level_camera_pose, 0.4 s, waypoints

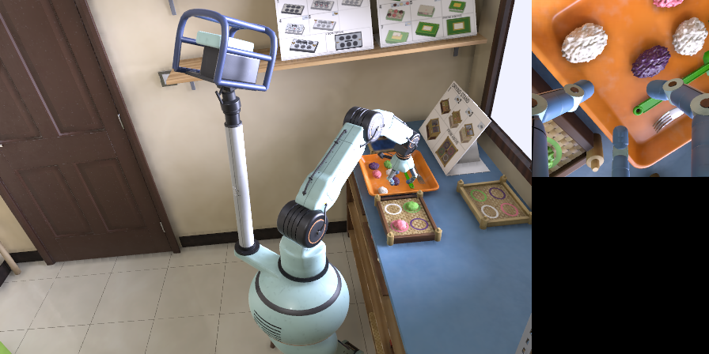R 429 1108 1420, 0 97 24, 87 -12 48, 60, tips 0 -38 147, 33 19 146, -32 19 147. Base. Camera 1181, -8 58 81, 99 14 0
R607777605500597524587488548060t500500500i500500500m500500500 B500500500

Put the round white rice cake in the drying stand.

R607781605501597524587487548061m499500500
